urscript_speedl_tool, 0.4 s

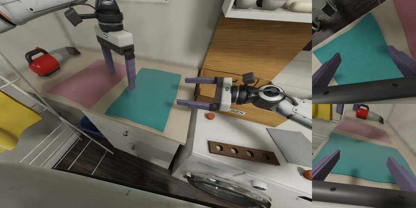R 122 303 338, -87 27 42, 39 -14 91, 119. L -138 249 349, -8 100 -2, -74 -4 67, 119. Base. Camera 481, 0 76 65, 100 0 0

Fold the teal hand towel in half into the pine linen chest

speedl(in_tool([0.032, 0.087, 0.065, -0.60, 0.20, 1.11]), a=5) # right
rq_move(36) # right
speedl(in_tool([-0.042, 0.034, 0.023, -0.04, 0.03, 0.39]), a=5) # left
rq_move(36) # left
set_base([0.000, 0.000, 0.000])
